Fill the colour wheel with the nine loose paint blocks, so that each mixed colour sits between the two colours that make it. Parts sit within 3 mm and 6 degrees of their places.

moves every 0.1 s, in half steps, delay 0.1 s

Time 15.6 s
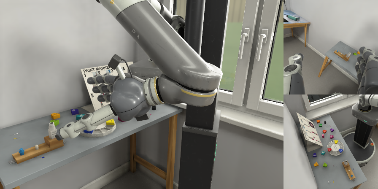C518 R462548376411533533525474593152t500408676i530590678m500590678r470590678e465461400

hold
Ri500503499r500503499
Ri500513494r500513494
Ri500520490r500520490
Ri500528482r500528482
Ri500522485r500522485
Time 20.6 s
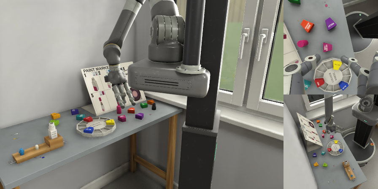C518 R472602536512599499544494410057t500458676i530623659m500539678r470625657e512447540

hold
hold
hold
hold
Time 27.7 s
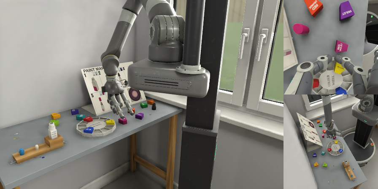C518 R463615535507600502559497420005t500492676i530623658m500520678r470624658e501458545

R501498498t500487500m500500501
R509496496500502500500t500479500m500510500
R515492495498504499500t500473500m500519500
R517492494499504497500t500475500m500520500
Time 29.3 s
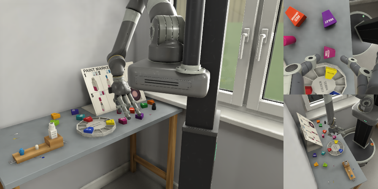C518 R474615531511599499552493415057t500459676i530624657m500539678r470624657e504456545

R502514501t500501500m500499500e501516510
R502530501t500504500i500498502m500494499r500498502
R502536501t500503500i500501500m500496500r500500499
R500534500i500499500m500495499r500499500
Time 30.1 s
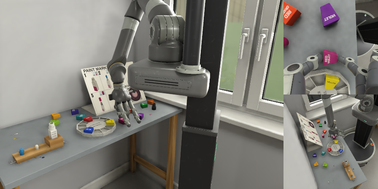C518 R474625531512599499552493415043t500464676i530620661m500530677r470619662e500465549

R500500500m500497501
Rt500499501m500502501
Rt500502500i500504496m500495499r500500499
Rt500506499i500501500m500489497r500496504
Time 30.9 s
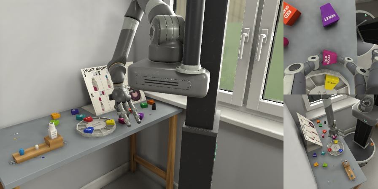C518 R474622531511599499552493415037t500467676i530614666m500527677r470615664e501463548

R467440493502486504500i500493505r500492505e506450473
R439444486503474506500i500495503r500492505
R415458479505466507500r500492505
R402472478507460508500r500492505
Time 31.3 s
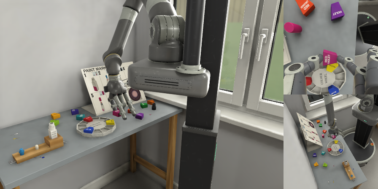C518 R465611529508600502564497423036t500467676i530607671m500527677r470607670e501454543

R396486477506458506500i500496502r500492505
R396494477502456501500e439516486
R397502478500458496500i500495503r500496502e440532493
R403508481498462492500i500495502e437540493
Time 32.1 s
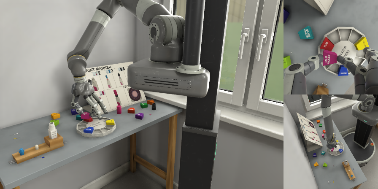C518 R423614520509599506595493471036t500467676i530598675m500527678r470596676e473466537

R488518497
hold
R502500501
hold
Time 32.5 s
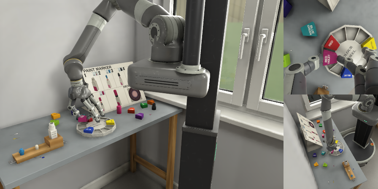C518 R422616519509599507596493473036t500467676i530595676m500527678r470595676e470468536

hold
R500504500
R499508502
R498510503
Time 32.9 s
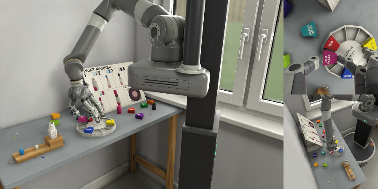C518 R422617520509599507596493473036t500467676i530595676m500527678r470595676e470469536

R499510502
R500510500
R500510500
R499510502
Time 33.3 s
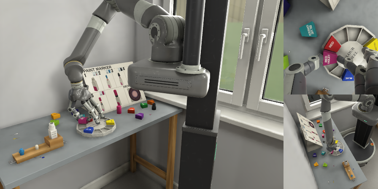C518 R422619520509599507596493473036t500467676i530595676m500527678r470595676e469471537

R500510500
R500510500
R500510500
R500510500
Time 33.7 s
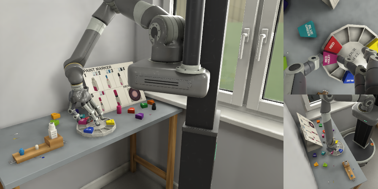C518 R421622520509599507596493472036t500467676i530595676m500527678r470595676e468472537

hold
R500500500
hold
hold
hold
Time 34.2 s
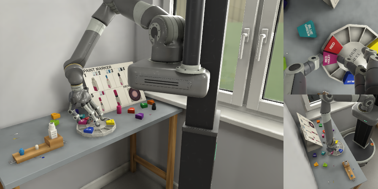C518 R421622520509599507596493472036t500467676i530595676m500527677r470595676e468473537

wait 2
Rt500509498m500488497r500499500
Rt500504499m500495499
Rt500499500m500501500r500501500
Rt500498500m500502500r500501500
Rt500497500m500503500
Rt500496500m500504500
Rt500496500
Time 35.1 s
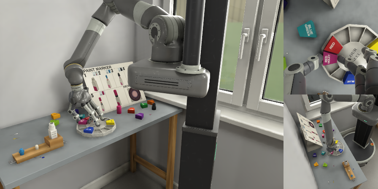C518 R421622520509599507596493472041t500465676i530595676m500530678r470596676e468473537

Rm500503500
R502498501i500502499m500504500r500502499
R502478501t500496500i500515492m500509500r500515491
R504454505i500517491m500507500r500517490
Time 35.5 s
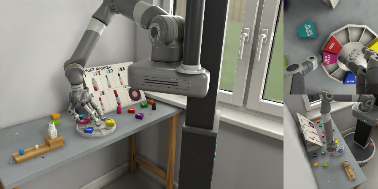C518 R422622520509599507596493472048t500462676i530596676m500534678r470596676e468472537

R523440520502504504500i500516490r500516490
R548440541505510507500i500515489r500516489
R567452560510514510500i500512490r500513490e569432501
R579464567514516515500i500511492e568436495
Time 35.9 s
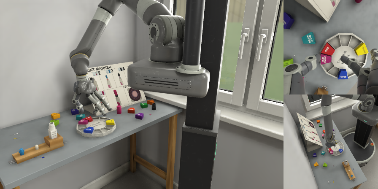C518 R431608529504599511594500466057t500459676i530618662m500539678r470621661e480457536

R579474567518516517500r500504496e562444492
R578480566518516517500r500504496e559456495
R578486566517516519500i500501499e568474507
R583488569514516520500e587486521
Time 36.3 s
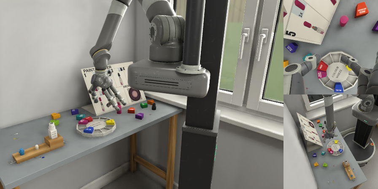C518 R448603544492597524588518456058t500459676i530624657m500540678r470621661e495447536

R586490571512518519500e602496527
R582492573509518517500e609504524
R581496575504516514500
R581498575499516509500
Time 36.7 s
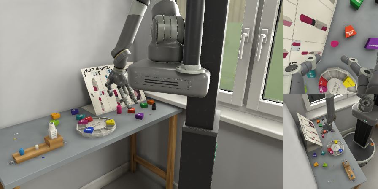C518 R464602558485594531580530448058t500459676i530625657m500540678r470621660e512447540

R583500576493518505500
R583504576487518502500
R566504561487514499500
R543502541489510498500
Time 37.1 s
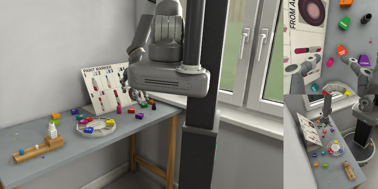C518 R483602574485595527571529436058t500459676i530625657m500540678r470621660e526445539

R528500528493506496500
R525504524493506496500
R524504526492506498500
R525502528492506498500
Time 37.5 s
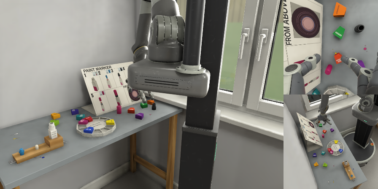C518 R490603581488597520567523430058t500459676i530625657m500540678r470621660e510443536

R531502534491508495500e407516490
R543506541488510493500e415532499
R554510547484512491500e427546511
R559514555483512490500e443560523
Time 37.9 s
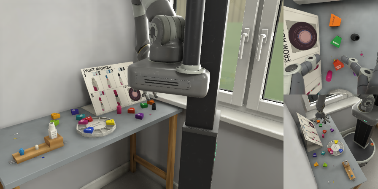C518 R499604590493599512563514423058t500459676i530625657m500540678r470621660e492449536

R568520562479514488500e463574536
R568526562481516489500
R559532555486514492500
R544536539493510496500
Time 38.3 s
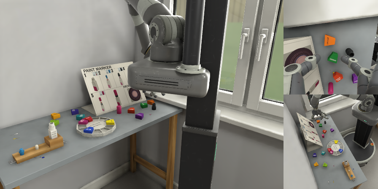C518 R513609603501600498554498416058t500459676i530625657m500540678r470621660e488465545

R528536523499506497500
R514528512501504498500
hold
hold
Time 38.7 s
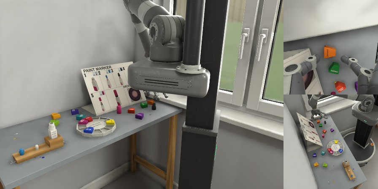C518 R517615607502600497551496414058t500459676i530625657m500540678r470621660e489472549

hold
hold
R497514501497486498500t500503500m500497500r500504496
R497528501493476496500t500502500i500499501r500503497
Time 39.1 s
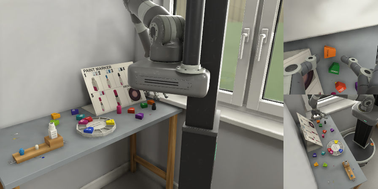C518 R517615607502600497553496415058t500459676i530625657m500540678r470621660e489472549

R497536501493480496500t500503500i500501500r500504496
R498534499497488498500i500500501m500497500r500504496
R498526499498494499500t500506499i500496504m500492499r500502498
R500518500t500505500i500499500m500496500r500505496
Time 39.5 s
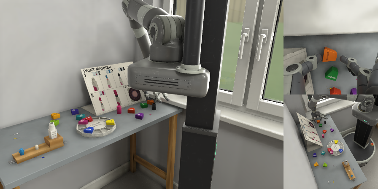C518 R517623607505600493564491423050t500462676i530624658m500535678r470620661e488480551

R500510500i500501499m500496500
Rt500504501m500497501
Rt500504501m500496501
Rt500504500m500496500
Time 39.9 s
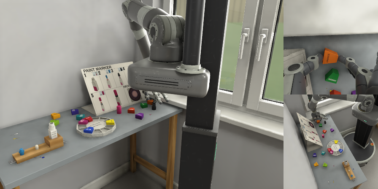C518 R517625607505600493564491423041t500466676i530625657m500531678r470623659e488481551

Rt500501500m500499500
Rt500504499i500497502m500493498r500500499
Rt500508497i500493506m500488496r500496503
R500496500t500510497i500493506m500485495r500492506
R499474497i500492506m500486496r500493506
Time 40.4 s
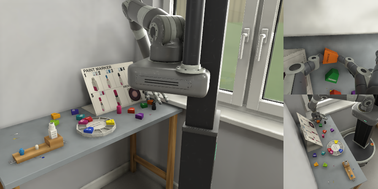C518 R517625607505600493564491423038t500468676i530621660m500529678r470618663e488481551

R493452492502502501500t500510497i500492506m500485496r500495504
R472446472504510500500i500492506r500497502
R449452448504516500500i500492505
R432464433507520504500i500492505e468432451
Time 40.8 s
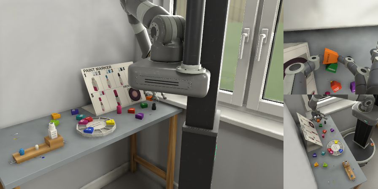C518 R511614600504600496558494419037t500468675i530611668m500529678r470609669e483469545

R429474427509524505500i500492505r500498501e473434450
R428482421510524506500i500492505r500497502
R423486421510524506500i500492505r500496502
R423490421506524506500
